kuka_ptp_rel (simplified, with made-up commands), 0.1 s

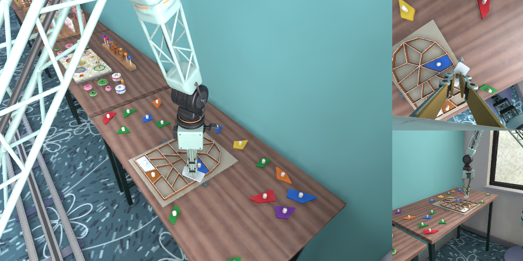R joints -15 39 121 -2 19 56, 661 168 92, 2 -1 -100, -63 -77 -1, 13. Torso joints 154. Base. Camera 277 -363 863, 45 60 -66, 80 -60 0

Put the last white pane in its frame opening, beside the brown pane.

PTP_REL {A1 -1.35, A2 -0.37, A3 1.99, A4 -0.22, A5 -1.58, A6 6.34}
GRIP(11.5)
